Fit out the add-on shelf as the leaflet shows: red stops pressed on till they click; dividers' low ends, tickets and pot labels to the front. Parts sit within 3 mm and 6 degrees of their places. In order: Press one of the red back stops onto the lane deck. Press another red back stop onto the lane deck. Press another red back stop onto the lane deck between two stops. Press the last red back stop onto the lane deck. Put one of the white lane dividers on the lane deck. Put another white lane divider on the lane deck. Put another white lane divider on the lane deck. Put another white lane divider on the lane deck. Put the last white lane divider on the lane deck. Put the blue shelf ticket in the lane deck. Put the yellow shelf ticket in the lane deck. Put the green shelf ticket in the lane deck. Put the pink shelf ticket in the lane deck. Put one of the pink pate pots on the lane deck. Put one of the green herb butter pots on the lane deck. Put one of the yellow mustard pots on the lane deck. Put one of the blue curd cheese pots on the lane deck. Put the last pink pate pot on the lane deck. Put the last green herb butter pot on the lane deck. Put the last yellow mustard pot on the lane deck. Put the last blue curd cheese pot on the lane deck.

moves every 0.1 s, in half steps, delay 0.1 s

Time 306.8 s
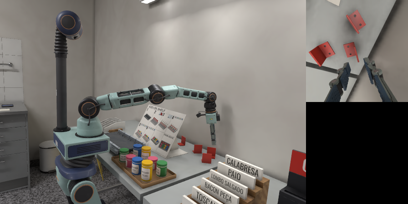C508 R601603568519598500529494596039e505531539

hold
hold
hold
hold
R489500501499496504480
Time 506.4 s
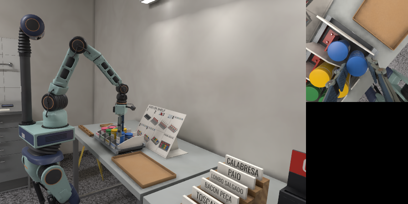C508 R451600572499600500493500400051e395469544

R497516501
R500514500
R501508498
R500502500500500500507
hold
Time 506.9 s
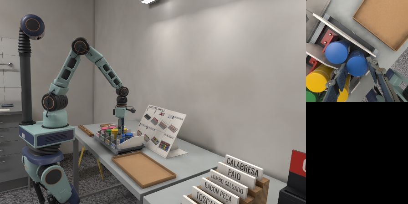C508 R451603572499600500493500400052e398470544

R500500500
hold
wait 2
R500486500
R500470500
R496444503
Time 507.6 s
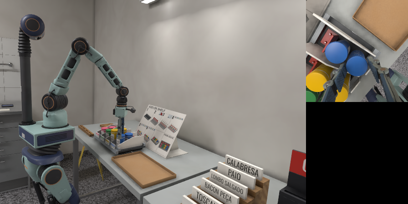C508 R451601572499600500493500400059e395469545

R490422506
R471416517
R459426524
R470456518
Re483496516
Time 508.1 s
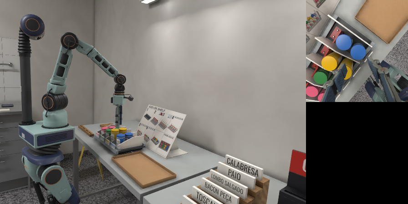C508 R445581576500600500493500400058e377462549

hold
Re498500512
hold
Re495500513
R501500498
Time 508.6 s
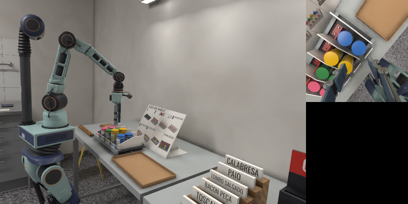C508 R445581576499600500493500400058e376463553

Re495498513
hold
R499500502498500499500e495500513
Re494500515
hold
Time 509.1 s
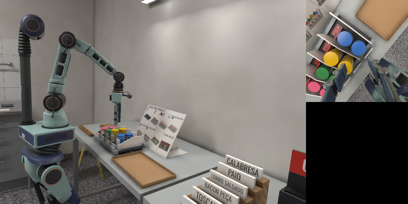C508 R445581576499600500493500400058e375462556

Re499500511
hold
R500500500e497502514
Re496502516
hold
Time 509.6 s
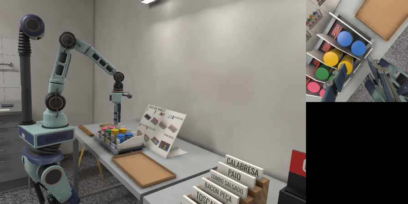C508 R445581576499600500493500400058e374462559

Re497502514
hold
Re494502520
hold
R497500501500500500540e495502522
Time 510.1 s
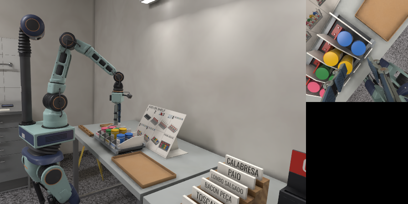C508 R445581576499600500493500400058e373463563

R479488510500500500540e477496497
R447468533500500500540
R426456543500502500540
R422456547500502500540
R424460546500500500540
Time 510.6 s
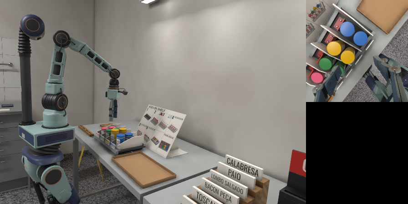C508 R433574583500600500492500400103e363461548

R427462546500500500528
R441468535
R461480523
R479490514
hold
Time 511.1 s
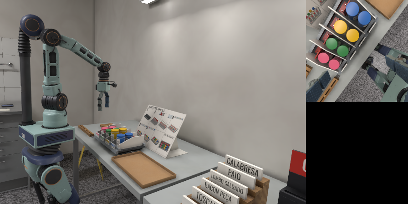C508 R417566592500600500492500400138e359462536

hold
hold
hold
hold
hold
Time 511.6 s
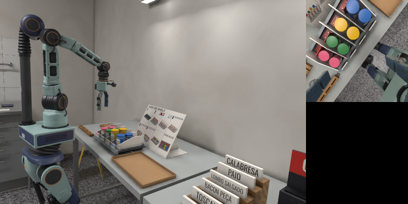C508 R417566593500600500492500400138e359462536

hold
hold
hold
hold
hold
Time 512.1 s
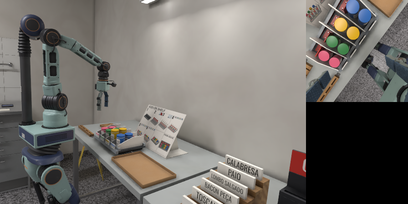C508 R417566593500600500492500400138e359462536

done
